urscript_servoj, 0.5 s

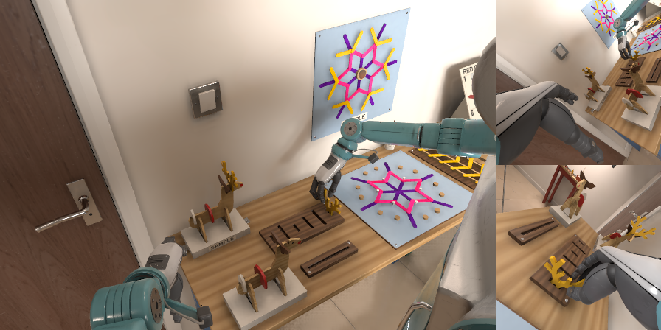R joints 38 48 -38 61 95 -65 -78, 483 -374 67, 0 1 -100, 42 91 1, 16, tips 15 31 124, 22 62 126, 4 63 126. L joints 81 65 -85 111 87 -34 -6, 496 197 287, 17 -19 -97, -63 74 -26, 96, tips 15 12 123, 21 -106 124, 4 -106 125. Torso joints 385. Base. Camera 131 407 833, 52 -61 -60, -80 -60 -7
servoj([0.6616, 0.8301, -0.6574, 1.0562, 1.6625, -1.1402, -1.3641]) # right
rq_move(212) # right
set_thumb([0.015, 0.031, 0.124]) # right
set_index([0.022, 0.062, 0.126]) # right
set_middle([0.004, 0.063, 0.126]) # right
servoj([1.4190, 1.1326, -1.4832, 1.9353, 1.5261, -0.5928, -0.1123]) # left
rq_move(0) # left
set_thumb([0.015, 0.012, 0.123]) # left
set_index([0.021, -0.106, 0.124]) # left
set_middle([0.004, -0.106, 0.125]) # left
set_torso([0.385])
set_base([0.000, 0.000, 0.0000])

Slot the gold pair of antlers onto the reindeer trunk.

servoj([0.6594, 0.8071, -0.6586, 1.0155, 1.6569, -1.1284, -1.3946]) # right
rq_move(222) # right
set_thumb([0.015, 0.034, 0.124]) # right
set_index([0.022, 0.058, 0.126]) # right
set_middle([0.004, 0.059, 0.126]) # right
